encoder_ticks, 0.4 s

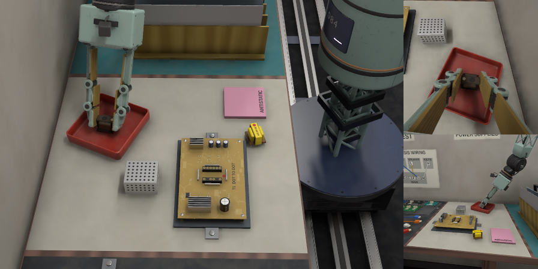R joints -1 45 111 83 27 49, 860 165 41, 31 45 -84, 82 -58 -1, 42. Torso joints 155. Base. Camera 993 1016 941, -26 -60 -75, -92 39 0
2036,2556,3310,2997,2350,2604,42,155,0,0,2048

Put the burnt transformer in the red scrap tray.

2036,2555,3311,2998,2350,2603,60,155,0,0,2048
